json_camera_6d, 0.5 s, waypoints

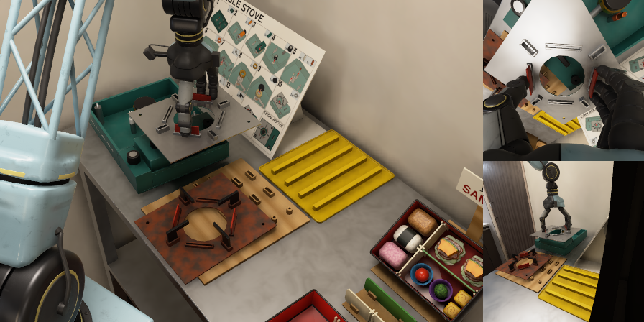R -110 -125 1312, 0 74 67, 18 -66 73, 121, tips 0 -76 176, 30 68 178, 0 68 178, -30 67 178. Camera 969, 1 -74 -68
{"arm": {"position": [-0.110, -0.125, 1.312], "rotation": [-0.983, -0.123, 0.135, 0.183, -0.660, 0.728], "gripper": 0.121, "thumb": [0.000, -0.076, 0.176], "index": [0.030, 0.068, 0.178], "middle": [0.000, 0.068, 0.178], "ring": [-0.030, 0.067, 0.178]}}

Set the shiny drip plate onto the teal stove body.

{"arm": {"position": [-0.235, -0.200, 1.399], "rotation": [-0.976, -0.146, 0.163, 0.218, -0.654, 0.724], "gripper": 0.106, "thumb": [0.000, -0.047, 0.177], "index": [0.030, 0.053, 0.179], "middle": [0.000, 0.052, 0.179], "ring": [-0.030, 0.051, 0.179]}}
